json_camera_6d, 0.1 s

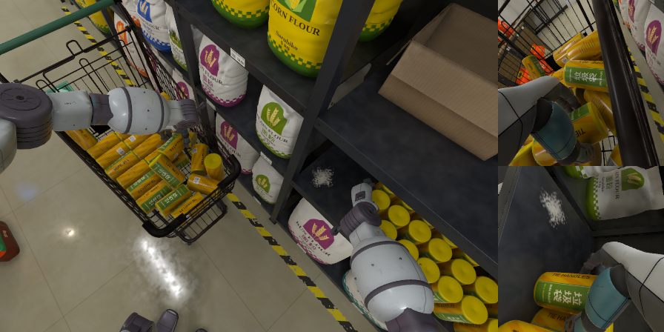R 448 138 928, 70 33 63, -2 -87 49, 81, tips 22 8 153, 30 108 154, 6 109 155. L -309 -109 1128, 2 59 81, 89 35 -28, 70, tips 22 -20 153, 30 -109 155, 6 -111 154. Base. Camera 1675, 2 -46 -89
{"right": {"position": [0.448, 0.138, 0.928], "rotation": [-0.714, 0.355, 0.603, -0.023, -0.873, 0.487], "gripper": 0.081, "thumb": [0.022, 0.008, 0.153], "index": [0.030, 0.108, 0.154], "middle": [0.006, 0.109, 0.155]}, "left": {"position": [-0.309, -0.109, 1.128], "rotation": [0.449, -0.729, 0.517, 0.894, 0.353, -0.278], "gripper": 0.070, "thumb": [0.022, -0.020, 0.153], "index": [0.030, -0.109, 0.155], "middle": [0.006, -0.111, 0.154]}, "base": [0.000, 0.000, 0.000]}

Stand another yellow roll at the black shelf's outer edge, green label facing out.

{"right": {"position": [0.443, 0.136, 0.926], "rotation": [-0.714, 0.355, 0.603, -0.023, -0.873, 0.487], "gripper": 0.081, "thumb": [0.022, 0.008, 0.153], "index": [0.030, 0.108, 0.154], "middle": [0.005, 0.109, 0.154]}, "left": {"position": [-0.309, -0.112, 1.123], "rotation": [0.448, -0.729, 0.517, 0.894, 0.352, -0.278], "gripper": 0.051, "thumb": [0.023, -0.041, 0.150], "index": [0.030, -0.094, 0.155], "middle": [0.006, -0.103, 0.154]}, "base": [0.000, 0.000, 0.000]}
